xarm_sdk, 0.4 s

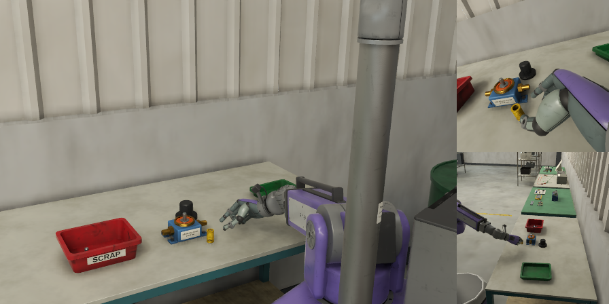R 619 -236 62, 45 64 -62, 82 -57 0, 21, tips 15 19 122, 15 75 123, 6 36 87, -8 31 78, -18 32 70. Camera -368 817 759, 65 -70 -31, -73 -68 1
arm.set_servo_cartesian([619.3, -236.4, 61.9, 179.9, -51.7, 55.1])
arm.set_gripper_position(195)
arm.move_thumb(15.1, 19.4, 122.0)
arm.move_index(15.1, 75.2, 123.3)
arm.move_middle(6.3, 36.4, 86.9)
arm.move_ring(-8.4, 31.2, 78.3)
arm.move_little(-17.6, 31.8, 69.9)

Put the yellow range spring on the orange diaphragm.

arm.set_servo_cartesian([630.4, -219.6, 49.8, 179.9, -51.7, 55.1])
arm.set_gripper_position(194)
arm.move_thumb(15.4, 20.0, 122.0)
arm.move_index(15.3, 75.2, 122.9)
arm.move_middle(6.3, 36.5, 86.2)
arm.move_ring(-8.3, 31.5, 77.2)
arm.move_little(-17.4, 32.0, 70.6)
